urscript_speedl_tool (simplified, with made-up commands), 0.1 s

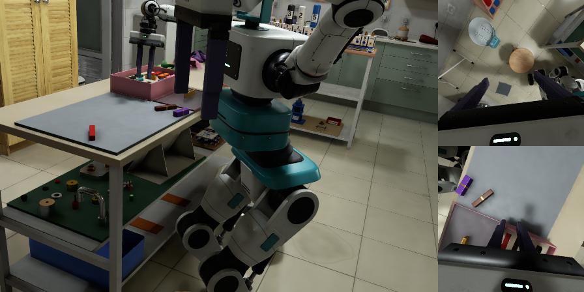R -263 390 1600, -3 98 -18, -99 0 15, 32. L -22 184 638, 0 100 0, -38 0 92, 128. Base. Camera 508, 4 38 92, 99 -10 0

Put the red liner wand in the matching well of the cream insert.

right: speedl(in_tool([0.230, 0.023, 0.047, 0.04, -0.12, -0.25]), a=5)
right: rq_move(192)
left: speedl(in_tool([0.000, 0.000, 0.000, 0.00, 0.00, 0.00]), a=5)
left: rq_move(0)
set_base([0.000, 0.000, 0.00])
